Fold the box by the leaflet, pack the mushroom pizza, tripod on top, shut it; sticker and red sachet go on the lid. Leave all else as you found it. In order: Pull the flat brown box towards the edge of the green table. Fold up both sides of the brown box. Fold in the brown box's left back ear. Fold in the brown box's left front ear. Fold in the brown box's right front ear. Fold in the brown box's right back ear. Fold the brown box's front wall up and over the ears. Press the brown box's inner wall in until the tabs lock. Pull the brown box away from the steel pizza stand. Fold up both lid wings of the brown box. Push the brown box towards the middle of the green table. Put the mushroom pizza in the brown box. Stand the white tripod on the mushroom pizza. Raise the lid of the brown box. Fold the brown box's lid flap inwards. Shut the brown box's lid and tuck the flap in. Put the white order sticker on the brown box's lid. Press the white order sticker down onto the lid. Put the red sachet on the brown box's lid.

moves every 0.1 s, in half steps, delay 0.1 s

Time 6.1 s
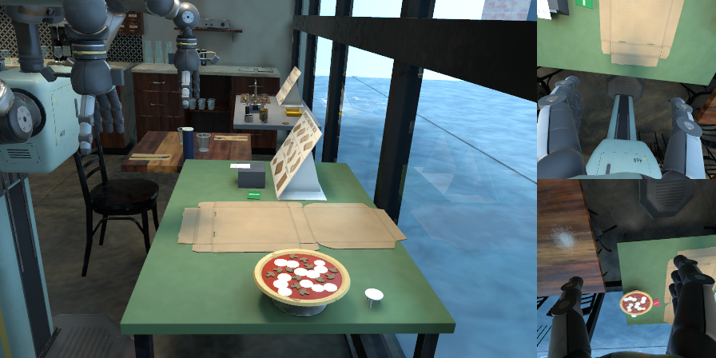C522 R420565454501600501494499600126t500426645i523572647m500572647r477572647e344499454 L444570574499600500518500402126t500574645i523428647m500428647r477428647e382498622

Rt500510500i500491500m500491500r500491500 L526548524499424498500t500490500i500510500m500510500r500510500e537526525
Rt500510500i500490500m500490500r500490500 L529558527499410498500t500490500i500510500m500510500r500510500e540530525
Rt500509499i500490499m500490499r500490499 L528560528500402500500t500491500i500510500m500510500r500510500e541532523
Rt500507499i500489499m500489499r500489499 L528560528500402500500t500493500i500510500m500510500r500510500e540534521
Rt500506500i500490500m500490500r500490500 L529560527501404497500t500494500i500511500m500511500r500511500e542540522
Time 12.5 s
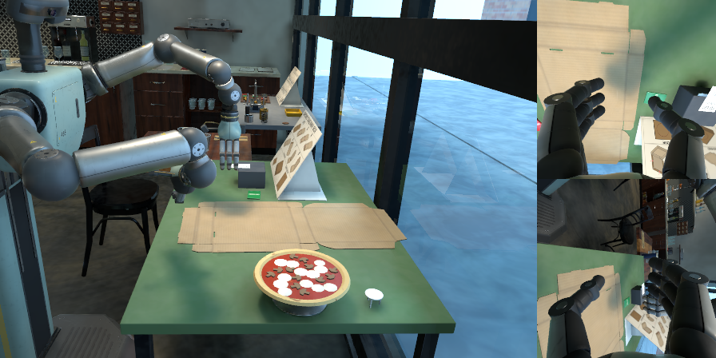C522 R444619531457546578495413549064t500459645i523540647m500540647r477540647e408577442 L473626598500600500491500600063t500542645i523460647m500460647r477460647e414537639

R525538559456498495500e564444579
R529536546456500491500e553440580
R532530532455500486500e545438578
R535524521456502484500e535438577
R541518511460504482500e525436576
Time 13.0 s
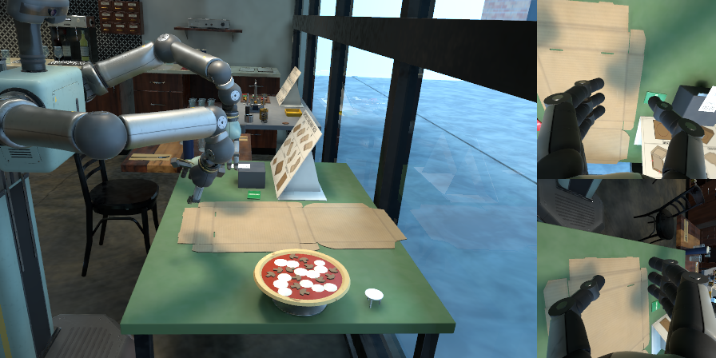C522 R452630543460576552490440580064t500459645i523540647m500540647r477540647e421561463 L473626598500600500491500600063t500542645i523460647m500460647r477460647e414537639

R542510501461506481500e518438571
R544504493462506478500e511442567
R545496490466506478500e505448562
R545490486469508478500e501452557
R542486485474508478500e498456552
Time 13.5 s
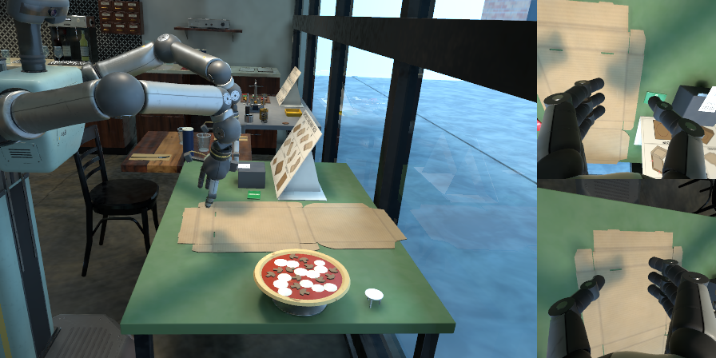C522 R465632542478595523487473596064t500459645i523540647m500540647r477540647e423545480 L473626599500600500491500600063t500542645i523460647m500460647r477460647e414537639

R539482484476506479500e497460550
R535480485478506482500e495468544
R530480485481504483500e496476537
R524484486486504487500e496482530
R519486489490504490500e497486527
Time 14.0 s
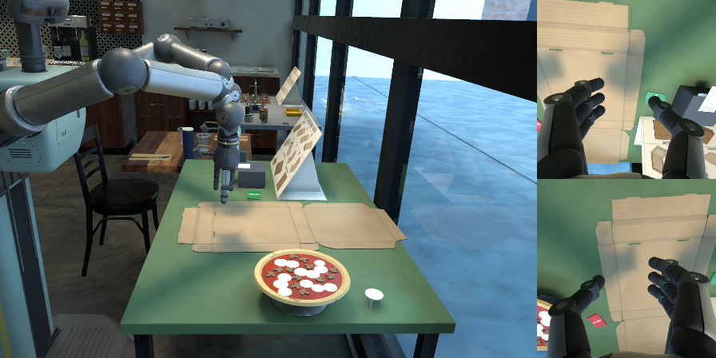C522 R476628538496600504490495599064t500459645i523540647m500540647r477540647e421536490 L473626599500600500491500600063t500542645i523460647m500460647r477460647e414537639

R510488494493502492500
R502492496
hold
hold
hold
hold
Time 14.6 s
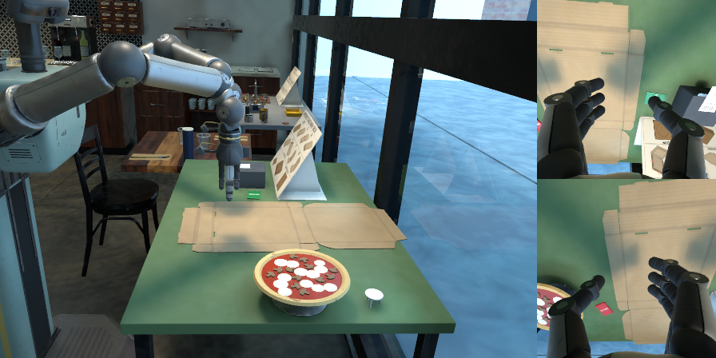C522 R479626536500600500491500600064t500459645i523540647m500540647r477540647e421535491 L473626599500600500491500600063t500542645i523460647m500460647r477460647e413537640

R497500499
R498500497
hold
R497498499
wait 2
R503510501 L504510500
R512524505502500499500 L512526497497500499500
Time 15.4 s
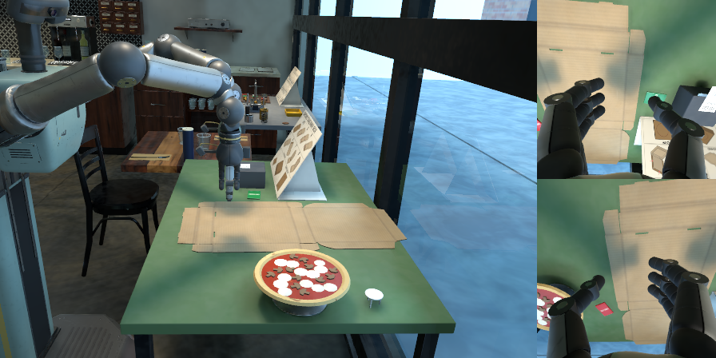C522 R479627536500600500491500600064t500459645i523540647m500540647r477540647e421536491 L473627599500600500491500600063t500542645i523460647m500460647r477460647e414538639

R527550507504500500500 L528552493495500499500
R543572510506500499500 L543576491493500500500e527552471
R551588512507498500500 L551592489493500500500
R554594513507498500500e527590547 L553598488492500498500
R544588512506500499500e522596547 L545594490494500497500
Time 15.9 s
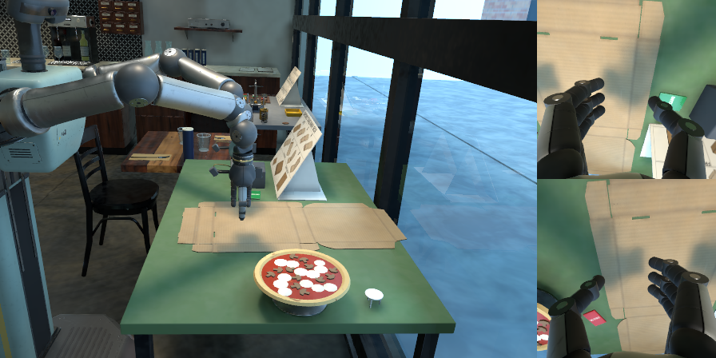C522 R491647539499600506491494599064t500459645i523540647m500540647r477540647e428552500 L485648596500600494491506599063t500542645i523460647m500460647r477460647e421553632

R533576509506500499500e515588542 L535582493494500497500
R519562505e509568536 L520564495
R506550503e504548528 L505550497
R498536501e503534517 L499534498
R496522500e503524512 L498522501
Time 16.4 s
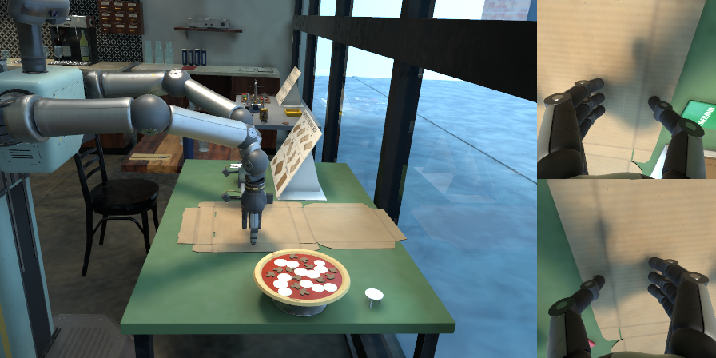C522 R497664541499600508491492599064t500459645i523540647m500540647r477540647e430568507 L491665595501600492491508599063t500541645i523460647m500460647r477460647e423566626

R497510499e500518512 L497514499
L497514499
Lt500501501
Rt500499501
L496512500496500500500
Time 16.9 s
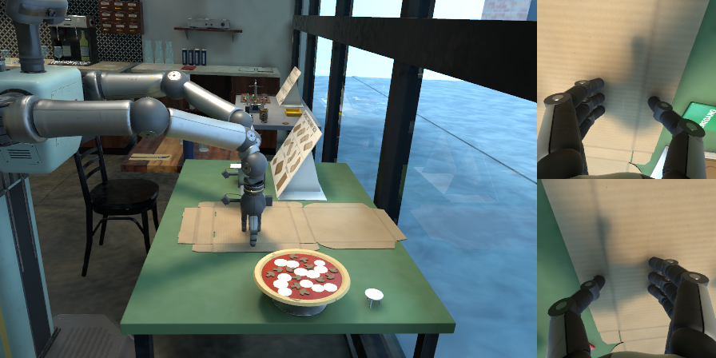C522 R497665540500600507491493599063t500459644i523540647m500540647r477540647e430569508 L491665595501600493491507599063t500541644i523460647m500460647r477460647e424567624

R487508498 L487512501
R473508497 L474512499
R448510493t500498501 L449514495t500502501
R423510491504502502500 L424514493497500502500
R406508489 L411512494e485486571
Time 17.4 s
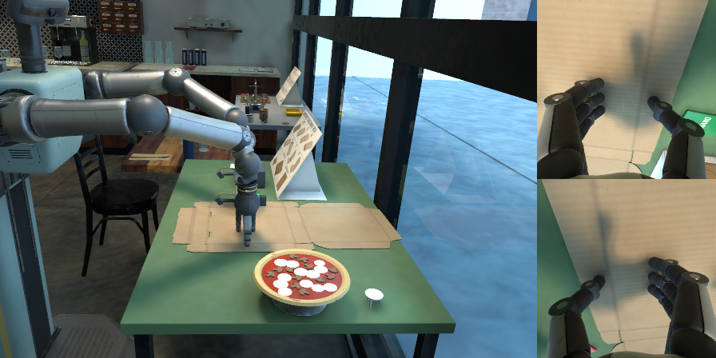C522 R488665540500600507491493599063t500459645i523540647m500540647r477540647e430565496 L483665594502600493491507599062t500540644i523460647m500460647r477460647e422563634

R402508490504502502500 L404512493497502502500t500503502
R400510491 L402512494
R399510489504502502500 L400512495
R401510488504504502500t500497501 L403512496495500503500t500503501
R398510487e482500441 L402512494t500504501
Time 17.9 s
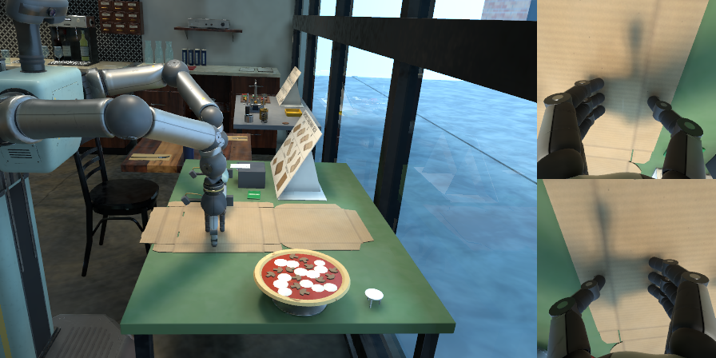C522 R463664537501600507492493599063t500460645i523540647m500540647r477540647e426562476 L459665592502600493493507600062t500540645i523460647m500460647r477460647e417559649

R398510487 L402512494
R399510489 L400512495497500502500e485502534
R406510489504504502500t500496501 L407512496497502502500
R412510488 L414510494t500505500
R431508489t500495501 L432510498
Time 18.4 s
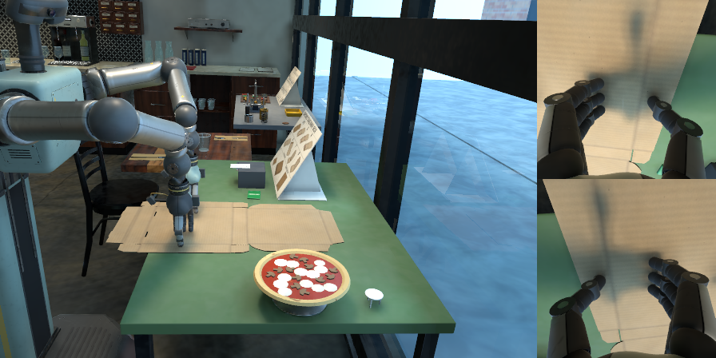C522 R439664535501600508494492600062t500460645i523540647m500540647r477540647e422562465 L436665589502600493495507600063t500541645i523460647m500460647r477460647e414558655

R454506492 L454508501t500505500
R472498491506502503500 L472498507494500501500
R482484485510500501500e479492464 L482484513489500502500
R475474473515500498500t500496500 L473472525484500496500
R457468462522500494500t500500499 L454468536478500490500t500499500
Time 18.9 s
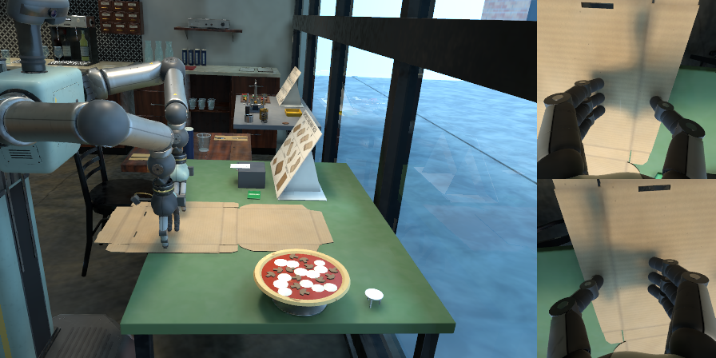C522 R432662531501599514494486599067t500456646i523540647m500540647r477540647e416560456 L428662592502599486495514599067t500545645i523460647m500460647r477460647e409558665

R436476454527498491500t500502499 L435478544474502487500t500497500
R424488444530498488500 L422488549472502484500e383530622
R432496454525498488500t500502500 L427496542476502486500e383534602
R450498469518500492500 L448498530482500489500e404530569
R474500483511500496500 L473502518490500494500
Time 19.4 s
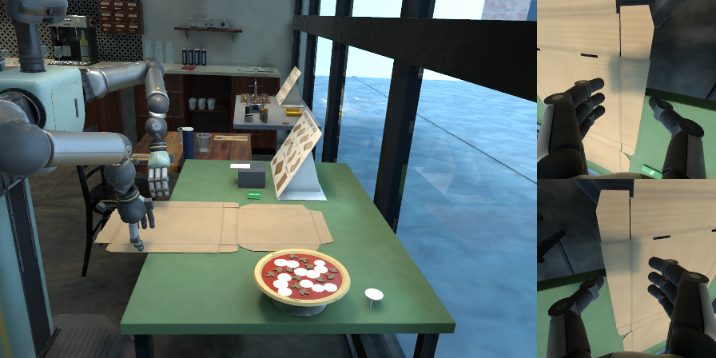C522 R415658519511593536490465593065t500458645i523540647m500540647r477540647e388568426 L410659602515592464499536593064t500542645i523460647m500460647r477460647e380565693

R492500493 L491502508
hold
L500500500
hold
hold
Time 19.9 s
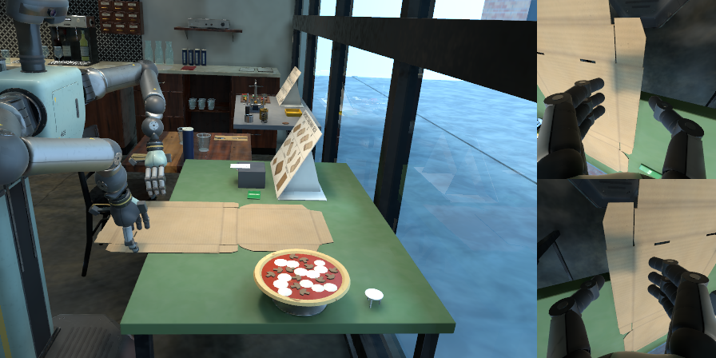C522 R414658519511592538490463592064t500458645i523540647m500540647r477540647e385569424 L409659603515592463500537593064t500542645i523460647m500460647r477460647e377566695

R499510498506498499500 L496510500495502499500
R499522498513498499500 L495522499486502496500
R499532503520498498500 L493532495481502495500
R498536508521496497500 L492536491481504495500
R496528521514498496500 L496528477486502496500
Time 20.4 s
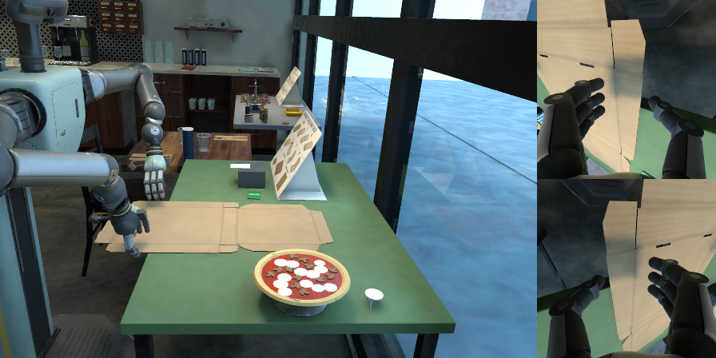C522 R415665519511586550487452587064t500458645i523540647m500540647r477540647e377575420 L408665601517586452503548587064t500542645i523460647m500460647r477460647e370573699

R497514534503500498500 L501514465496500498500
R499502538486502496500 L503502461514498496500
R498492533471506494500e609472564 L501492462529494497500
R503484529463506491500e633462592 L504484467537494497500
R508480526459506489500t500503500i500499500m500499500r500499500e636466620 L508480470540494493500t500497500i500501500m500501500r500501500
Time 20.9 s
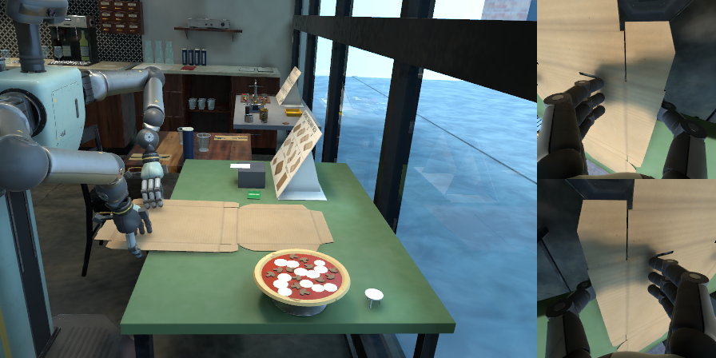C522 R415666527516593534488467594074t500448645i523540647m500540647r477540647e398571433 L409666593519592467501533594073t500551645i523460647m500460647r477460647e392569685

R516482528462502482500t500515500i500495500m500495500r500495500 L518480471539496487500t500485500i500505500m500505500r500505500e630444349
R528484532468498477500t500526498i500491499m500491499r500491499e606460644 L531484470535500480500t500473498i500509499m500510499r500510499
R538486534475492473500t500537496i500489498m500487498r500487498e580456636 L539486471528508477500t500463496i500512499m500513498r500513498
R545484534481486472500t500533497i500492499m500491499r500491499e555468612 L546484471522514474500t500466496i500509498m500509498r500509498
R546492531487480473500t500506501i500509501m500508501r500508501e532490572 L547492473515520473500t500495501i500492501m500491501r500491501
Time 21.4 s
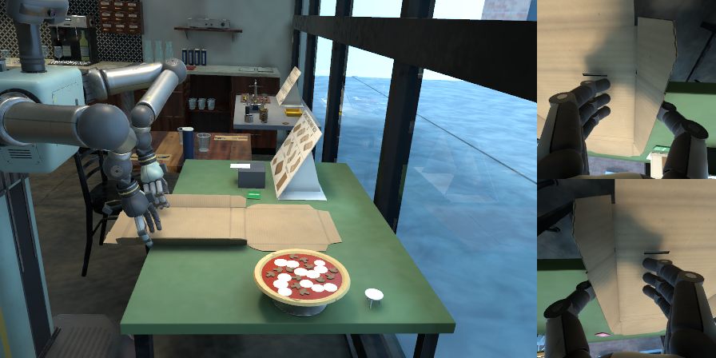C522 R423662532535593510481497598049t500462643i523528645m500528645r477528645e422562465 L418662589535593494508503600047t500537643i523472645m500472645r477472645e416558651

R544500525492476474500t500497502m500512501r500512501e514504533 L548500479511524475500
R537498520497478479500t500496502 L541498483509522479500t500505501
R524498514498482485500 L529496490504516484500t500500501
R514498508498490489500t500505500 L515496494501510490500t500497501i500497500
Rt500508500 Lt500495501i500495501
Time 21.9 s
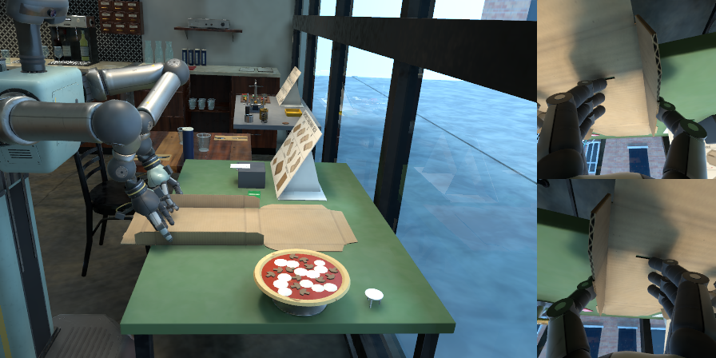C522 R432662536548587512465506594070t500452645i523539646m500540646r477540646e424563469 L427662586549587493523495597069t500547645i523464646m500460647r477460647e418559647

Rt500509500 Lt500493500i500494500
Rt500511499 Lt500491500i500493500
Rt500512499 Lt500490500
R500498507499498498500t500512499 L498498492502504499500i500492501
R499500510498496497500t500513499i500501501 L497500490503506498500t500489500i500491501
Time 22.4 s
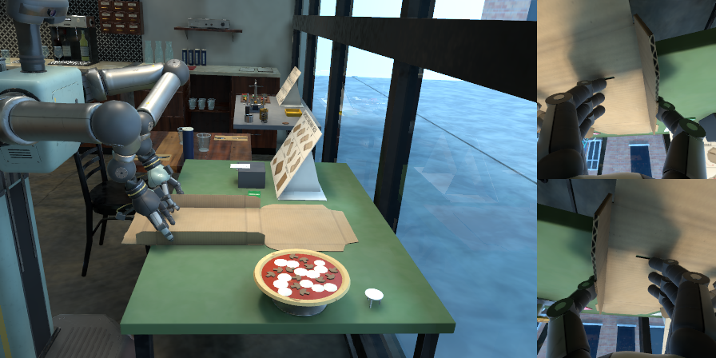C522 R432662536548587512465506593069t500454645i523539646m500540646r477540646e423563468 L428662586550587493524494597068t500546646i523464646m500460647r477460647e418559646

R498502513495494496500t500513499i500502501 L497502488506508499500t500489499
R498504513493494495500t500514499 L498504489508508498500t500488499i500489501
R500506512493494495500t500515499i500505501 L498506489508510498500i500487501
R500508512491492496500t500515499i500507502 L498508489510512497500t500488499i500485501
R500508512491490496500i500509502 L498508489509512499500i500484502
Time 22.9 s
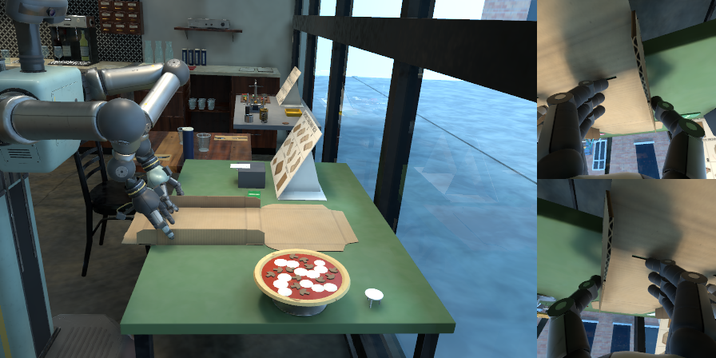C522 R432662538549586511461511591066t500456645i523534645m500540646r477540646e425563474 L428662585551586495530488595066t500544645i523467645m500460647r477460647e420559641

R500508512494490497500t500515498i500511503 L498510489507514500500t500488499i500482502
R500510512495490499500i500513503 L497510488507514500500t500488498i500480502
R500510512496488500500i500516503 L496510486505516501500i500477502
R500510512497486502500i500519503 L496512486503516505500i500475502
R500512512500486504500i500521503 L497512488500516507500i500472502
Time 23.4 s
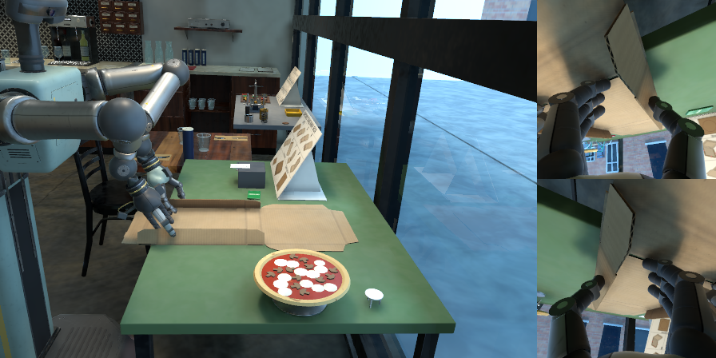C522 R432662540547587513451513586062t500460645i523530645m500540646r477540646e425563473 L428662583548587492541486590062t500540645i523470645m500460647r477460647e419559644

R499512510503488505500i500524503 L497512490498514508500i500469502
R499512510504492507500i500527503 L497512490497512506500i500467501
R498512508503494505500t500508499i500529502 L495512491496508505500t500493500i500465501
R498512508t500507500i500531502 Lt500494500i500462500
Rt500506500i500532501 Lt500496500i500460499
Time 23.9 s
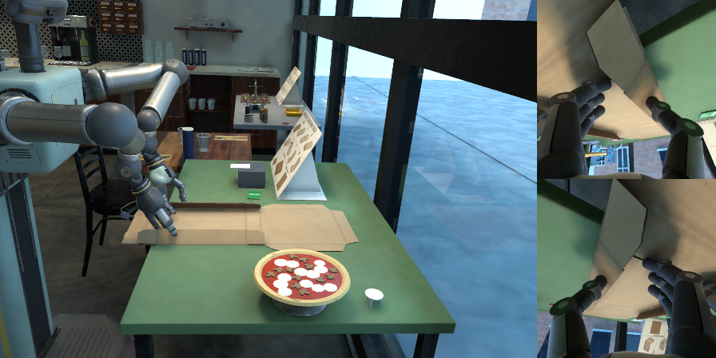C522 R432662541542589517446509583060t500462644i523531646m500540646r477540646e422564465 L429663582543589487548490587059t500537644i523470645m500460647r477460647e416560652

Ri500533500 Li500458499
Rt500508500i500532500m500497500r500497500 Lt500495501i500460499m500503500r500503500
R499512503500502496500t500504500i500535498m500501500r500501500 L495510496502500499500t500499501i500456497m500499500r500499500
R502510496498508492500t500499501i500540497m500505500r500505500 L499508505504494495500t500504501i500451494m500496500r500496500
R502508492498510492500t500492501i500543495m500509500r500509500 L500508512503490494500t500510501i500447492m500492500r500492500
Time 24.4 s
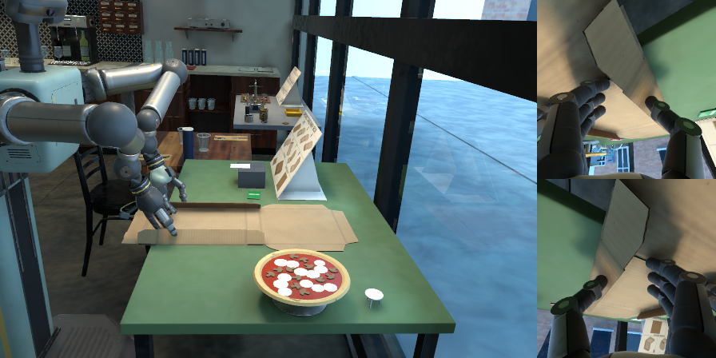C522 R432662540544589515448511585060t500463645i523538646m500540646r477540646e423564467 L429662584545589490546487588060t500538645i523463646m500460647r477460647e417559650

R502508492498512492500t500486501i500545492m500511500r500511500 L497508511501490495500t500515501i500447489m500489500r500489500
R500510493499512494500t500481500i500546490m500511500r500511500 L494510510500490496500t500518500i500447486m500488500r500488500
R499510494501512495500t500479499i500546488m500511500r500511500 L491510508499490498500t500520499i500449483m500488500r500488500
R497512495501510497500t500478498i500542487m500512500r500512500 L491510505499490498500t500521497i500454481m500489499r500489499
R496512493499510498500t500479496i500536485m500512500r500512500 L493508504499490498500t500522496i500458481m500489500r500489500
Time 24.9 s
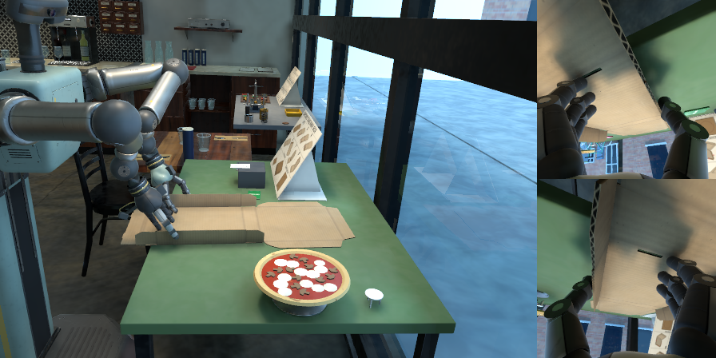C522 R433661537548587512456511589102t500438645i523573643m500557647r477557647e424563469 L430662587548587493537487592102t500563645i523432644m500443647r477443647e417559649

R497508490498508497500t500485497i500528487m500512500r500512500 L497506502499490498500t500511499i500462482m500489500r500489500
R499502491500506496500t500488497i500497504m500510500r500510500 L500502507501490497500t500504501i500487494m500488500r500488500e506496483
R498498492501506497500t500494500i500484511m500508500r500508500 L499498510501492497500t500500502i500511509m500491500
R497498490500506500500t500499502i500478513m500505500r500505500 L498496508499492498500t500502501i500522515m500494500r500494500
R499486487500506500500t500503503i500481510e495486491 L496486514i500525515m500498500
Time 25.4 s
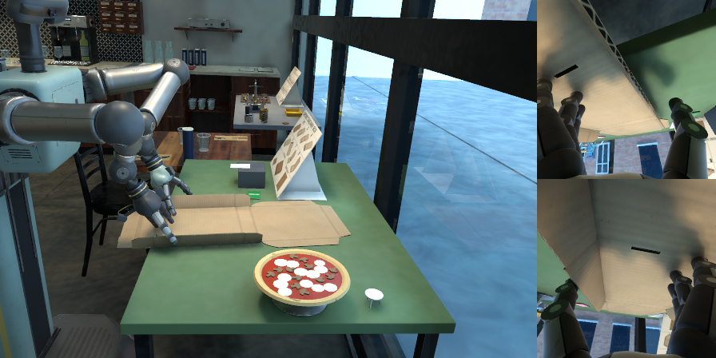C522 R433662535549587510462511592126t500421642i523588640m500573647r477573647e424564470 L429663589549587496530488595126t500574645i523409638m500426647r477427647e418559647

R501468478i500481509e489470485 L497468523500496500500i500517509r500499500
R503448473i500489505e477454465 L498448529500498500500i500510505
R499432470499498503500i500498501e463450440 L500432532499502503500
R493438483499486514500i500502499 L508440526499514514500
R487456505498468529500i500503499 L519464512498530529500
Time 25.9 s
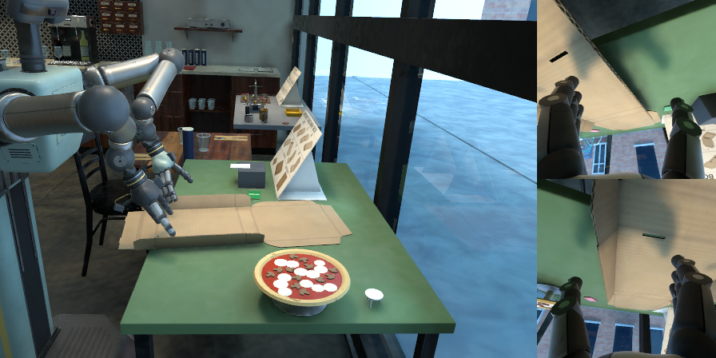C522 R433649529545589511459510591126t500424645i523572647m500574647r477574647e416553458 L430649596545589494533490594126t500576645i523426647m500426647r477426647e408549662

R483472523498454540500 L529484502498542540500
R482480538498446549500 L537494492496552549500
R482488540498440549500 L545500490494556550500
R481494536499432542500e521496532 L555504499495554540500e527502463
R479500528500428528500e525492543 L565508509498548524500e535496448
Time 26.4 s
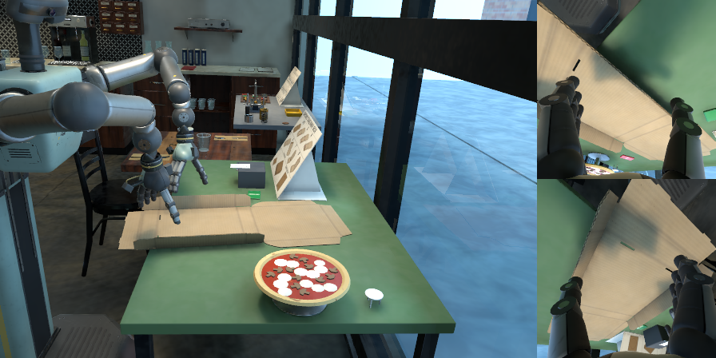C522 R427644538497598520419486556126t500424645i523574647m500574647r477574647e414551455 L441648595500598479571515568126t500576645i523426647m500426647r477426647e405550668

R480504518500422512500e521492541 L577510522501540509500e536498450
R484506512504426502500e518494536 L577510530500532500500e526502457
R488506507503442501500 L564508528500526496500
R493504504502462499500 L542504517500516496500
R497502502 L517502506501506497500
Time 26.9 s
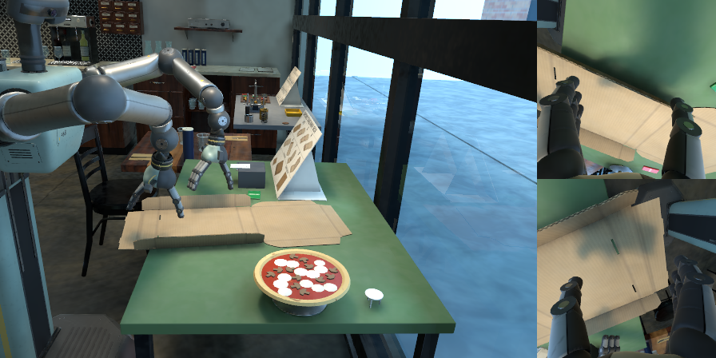C522 R424645541482597515402481502126t500424645i523574647m500574647r477574647e418549463 L459651601491598480587517546126t500576645i523426647m500426647r477426647e411550658

L503500501
hold
hold
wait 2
L499500498
R500498500
